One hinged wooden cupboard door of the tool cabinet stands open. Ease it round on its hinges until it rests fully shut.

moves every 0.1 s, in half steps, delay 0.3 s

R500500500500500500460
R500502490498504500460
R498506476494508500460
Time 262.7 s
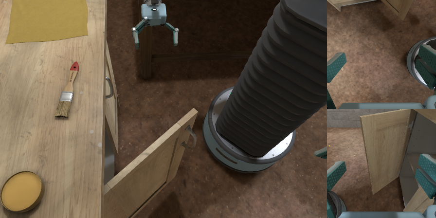C560 R503659402511529405401499488120e548612466 L617660292457590495502507600120e679628338

R495512454488516502460
R491518432484526502460
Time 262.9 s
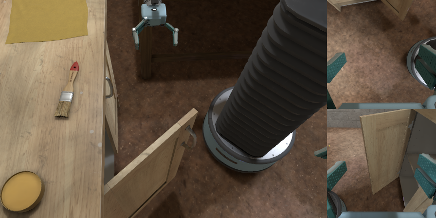C560 R503659401510528405401499490106e548612465 L617660292457590495502507600120e679628338

R487518418482530502460
R485514414484534502460
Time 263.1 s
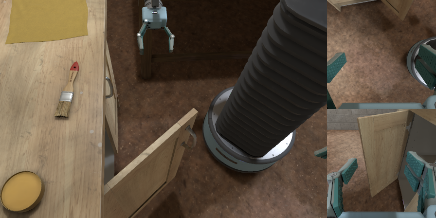C560 R502660397505524403400499495067e550615463 L617660292457590495502507600120e679628338

R483510416486536502463
R483506420488536500500
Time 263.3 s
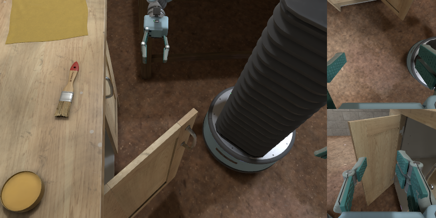C560 R501662388494517402400498506036e553619458 L617660292457590495502507600120e679628338

R481504418490538498500
R481498416494540496500
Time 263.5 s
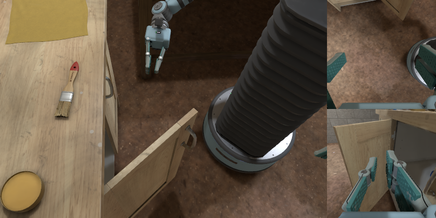C560 R499663378481512402402498519002e556623453 L617660292457590495502507600120e678628338

R481494420498538494500
R481488418498538492500
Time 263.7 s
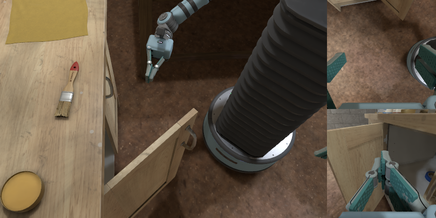C560 R498664371471508405404500529000e558625450 L617660292457590495502507600120e678628338

R481484418502536490500
R483476416506536488500
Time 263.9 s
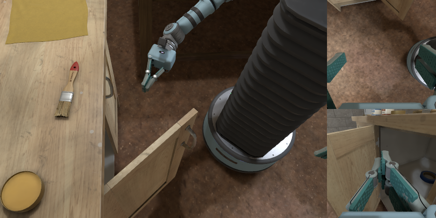C560 R495663360455507411411503545000e563629441 L617660292457590495502507600120e678628338

R489470414510532484500
R495468416512526480500
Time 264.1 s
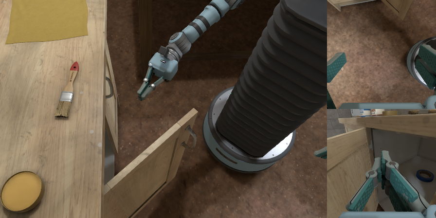C560 R493662351444509418418506556000e566630433 L617660292457590495502507600120e678628338

R499460418516524478500
R507456420518518476500
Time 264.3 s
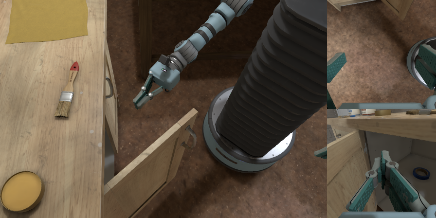C560 R491658341435515425426508566000e569630424 L617660292457590495502507600120e678628338

R517452422520512474500
R525452428522506472500
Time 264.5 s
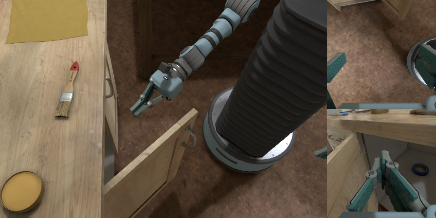C560 R491656335431521431431510572000e569629420 L617660292457590495502507600120e678628338

R533456434522502472500
R539466440520500470500
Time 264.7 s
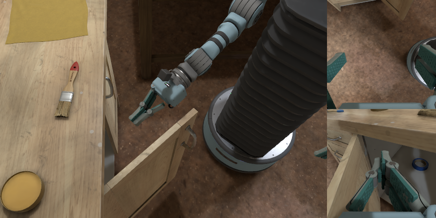C560 R492649324430536438438511577000e570624406 L617660292457590495502507600120e678628338

R545478447520500468500
R553492455522500470500
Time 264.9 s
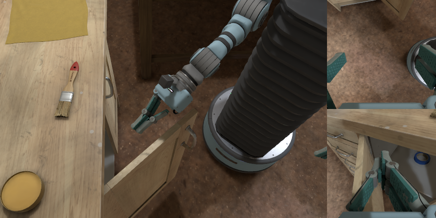C560 R496645317434548443439510579000e570618398 L617660292457590495502507600120e678628338

R562506463522500468500
R568522471518500468500
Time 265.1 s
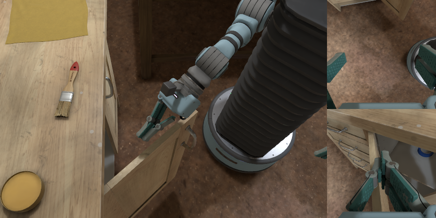C560 R499642312438557446440511580000e569615394 L617660292457590495502507600120e678628338

R568534481516500472500
R566542491516502476500
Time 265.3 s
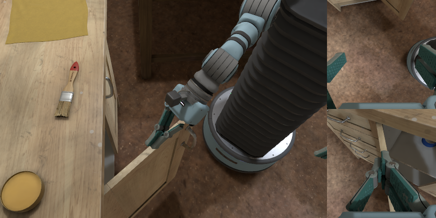C560 R507643306447571453442511581000e569605384 L617660292457590495502507600120e679628338

R550538497512502482500
R530530502506500488500
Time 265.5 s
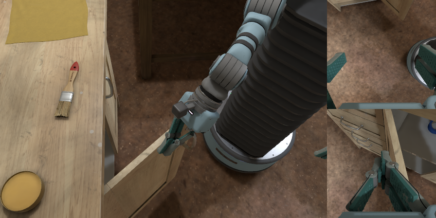C560 R515646304455579458444512582000e570600381 L617660292457590495502507600120e679628338

R514518504502500494500
hold
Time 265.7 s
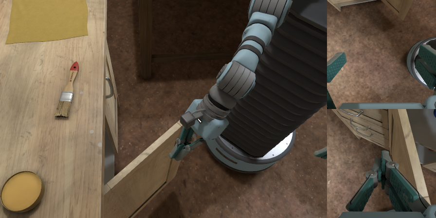C560 R521651303460584463446511583000e570597378 L617660292457590495502507600120e679628338

hold
hold
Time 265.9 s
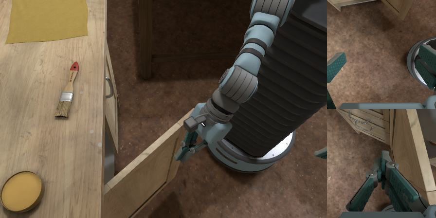C560 R523653303462585463446512583000e571597378 L617660292457590495502507600120e679628338

R500504500 L500504500
R500518500e498516500 L500518500e500518500
R500536500e498534500 L500536500e502536500
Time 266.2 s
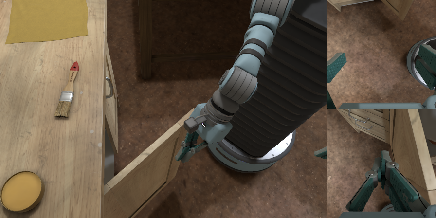C560 R523653304462585463446512583000e571597378 L617660292457590495502507600120e679628338

R500550500e498542500 L500548502e502546502
R498544498e496538498 L500546500e500542502
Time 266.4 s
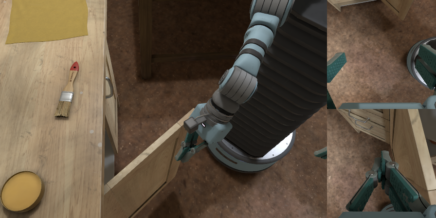C560 R523654304462585463446512583000e571598378 L617661292457590495502507600120e678629338

R500542500e498540500 L500542500e500542500
R500534500e500542500 L500534500e500540498
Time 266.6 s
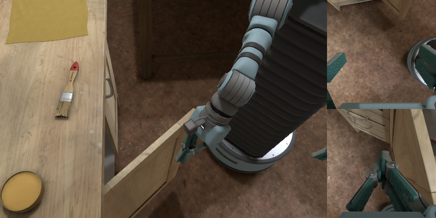C560 R523659304462585463446512583000e570603378 L617666292457590495502506600120e679634338

R500522500e502540502 L500520500e500534496
hold
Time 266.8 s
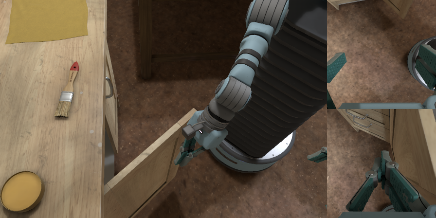C560 R523664304462585463446512583000e570607378 L617672292457590495502506600120e679639339

hold
hold
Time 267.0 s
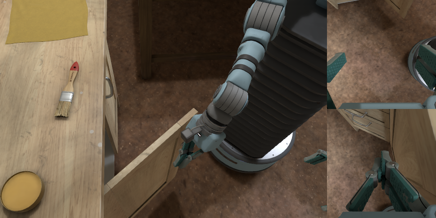C560 R523667304462585463446512583000e570610378 L617674292457590495502507600120e679641338

R502500502
hold
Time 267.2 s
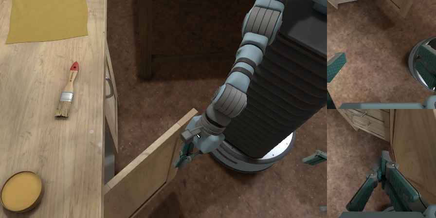C560 R523668303462585463446512583000e571612378 L617675292457590495502507600120e679643338

R498500502
R492500508
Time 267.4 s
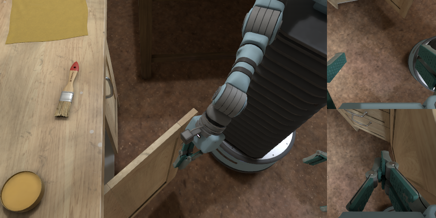C560 R523668303462585463446512583000e571612378 L617675292457590495502507600120e679643338

R486500516
R478500526
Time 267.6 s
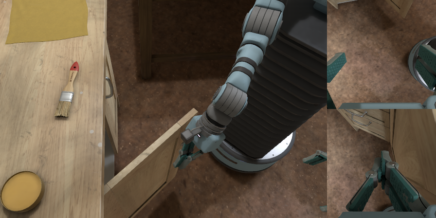C560 R523668304462585463446512583000e571612378 L617675292457590495502507600120e679643338

R468502538496504502500
R459502552492510506500
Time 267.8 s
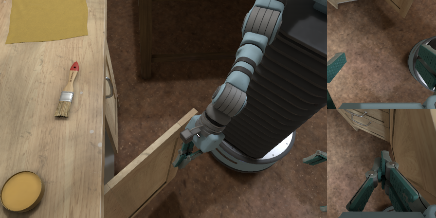C560 R522668305462585463446512583000e570614380 L617675292457590495502507600120e679643338

R451502559490514508500
R439504565488516510500
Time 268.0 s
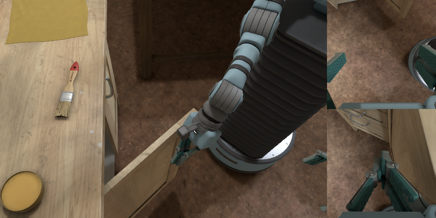C560 R519668308462585463446513583000e570619383 L617675292457590495502506600120e679643338

R431504563488516512500 L500500502
R427504559488518512500
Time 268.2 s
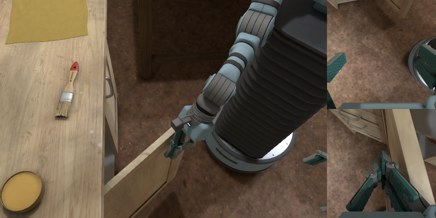C560 R514668314459583462449514585000e570625388 L617675291457590495502506600120e679643338

R427502549488518512500
R432502541488516512500
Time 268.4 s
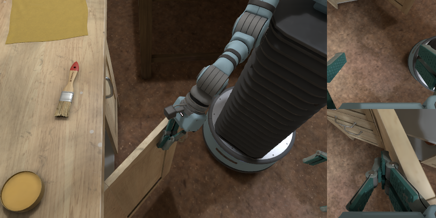C560 R508668320453579460454517587000e568629394 L617675292457590495502506600120e679643338

R434502535488516512500
R432502529490516512500
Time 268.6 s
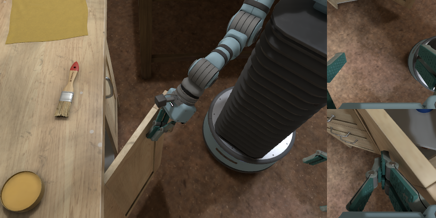C560 R499669327448575460459519589000e566631398 L617675292457590495502507600120e679643338

R436500523490514512500
R444500519492512512500
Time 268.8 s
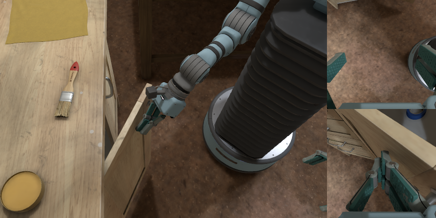C560 R492669331442571460463521590000e563632401 L617675292457590495502507600120e679643338

R448500515492512510500
R454498509492510508500
